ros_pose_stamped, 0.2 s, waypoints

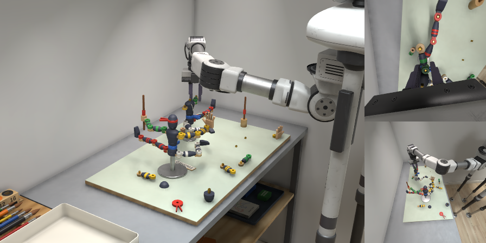R 839 -114 188, -1 1 -100, -84 -54 0, 25. Base. Camera -317 1373 866, 59 -71 -38, -77 -64 1
pose: {position: {x: 0.8393, y: -0.1139, z: 0.1879}, orientation: {x: -0.878, y: 0.479, z: 0.010, w: 0.003}}
gripper: {position: 0.0251}
base: {forward: 0.0000, left: 0.0000, turn_left: 0.000}

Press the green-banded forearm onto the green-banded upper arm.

pose: {position: {x: 0.8347, y: -0.1133, z: 0.2040}, orientation: {x: -0.876, y: 0.483, z: 0.009, w: 0.003}}
gripper: {position: 0.0361}
base: {forward: -0.0001, left: 0.0002, turn_left: 0.000}
